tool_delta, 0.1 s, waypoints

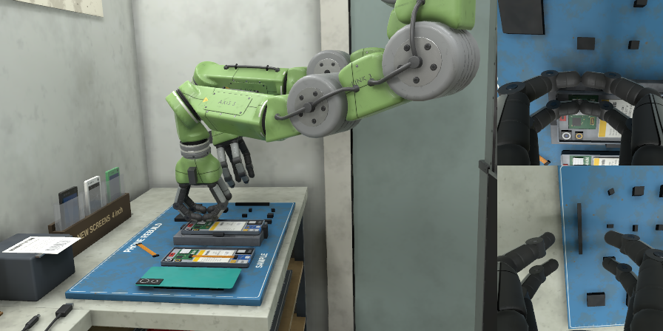R -33 264 1216, 26 96 -10, -19 -5 -98, 56, tips 18 -36 147, 18 36 146, -18 36 147, -18 -36 146. L -110 309 1029, 4 98 21, 98 0 -19, 0, tips 18 8 131, 18 -8 131, -18 -7 130, -18 7 130. Base. Camera 349, -1 19 98, 100 5 0

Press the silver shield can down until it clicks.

R500500500500500501499t500500500i500500500m500501500r500500500 L498500509498500500501t500496500i500504499m500504500r500496500 B500500500
